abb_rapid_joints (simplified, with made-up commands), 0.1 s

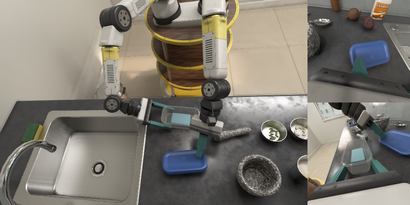R joints 21 68 9 62 50 73 52, 748 -93 23, 8 91 -41, 100 -9 0, 78. L joints -16 62 -21 68 59 18 119, 907 32 40, 64 -22 -73, -32 -95 0, 0. Camera 1130 11 803, -50 -20 -84, -9 98 -18
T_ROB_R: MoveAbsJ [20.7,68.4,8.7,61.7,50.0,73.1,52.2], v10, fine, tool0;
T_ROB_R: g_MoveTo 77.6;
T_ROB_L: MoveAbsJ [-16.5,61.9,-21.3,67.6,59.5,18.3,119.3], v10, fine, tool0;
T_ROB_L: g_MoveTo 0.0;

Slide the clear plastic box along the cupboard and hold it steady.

T_ROB_R: MoveAbsJ [21.4,67.1,8.5,64.5,48.4,74.7,50.0], v150, fine, tool0;
T_ROB_R: g_MoveTo 71.7;
T_ROB_L: MoveAbsJ [-18.9,58.0,-21.5,76.0,60.0,15.3,119.6], v400, fine, tool0;
T_ROB_L: g_MoveTo 0.2;
